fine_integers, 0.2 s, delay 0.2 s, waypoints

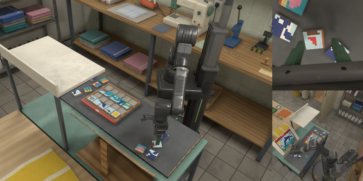R 204 558 60, 0 0 -100, 11 -99 0, 56. Base. Camera 359 1421 1081, -2 -77 -63, -100 -2 6
20381,55752,5989,31358,1662,67,5610,0,0,0

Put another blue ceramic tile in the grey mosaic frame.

19723,56609,5436,31394,1730,16,5610,-62,-15,2
